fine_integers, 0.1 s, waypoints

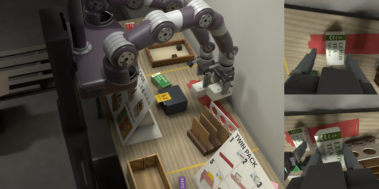R 540 -134 164, 0 0 -100, 13 -99 0, 57. L 528 16 89, 1 0 -100, -7 -100 0, 80. Base. Camera -158 -1161 1316, 21 67 -71, 95 -30 0
54031,-13407,16448,31312,2112,-18,5670,52806,1567,8917,-31370,1103,-129,7972,0,0,0

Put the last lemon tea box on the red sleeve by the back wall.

53329,-7768,11702,31309,2113,-22,5470,52245,5377,8318,-29254,11348,21,8667,34,-27,3
